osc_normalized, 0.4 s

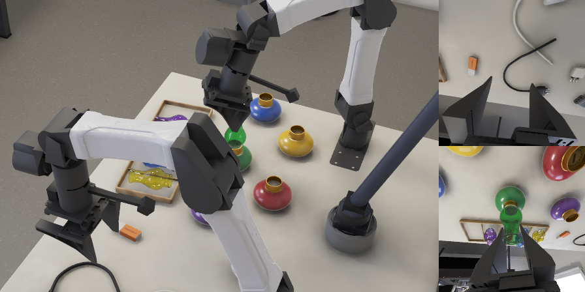R 298 -117 114, 26 12 -96, -44 90 -1, 31. L 397 296 108, -3 -5 -100, 4 100 -5, 75. Camera -78 1066 1100, 25 -72 -65, -93 -36 4

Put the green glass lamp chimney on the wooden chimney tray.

[-0.003, -0.003, 0.009, -0.003, 0.004, 0.004, 0.24, 0.000, 0.000, 0.000, 0.000, 0.000, 0.000, -1.00]
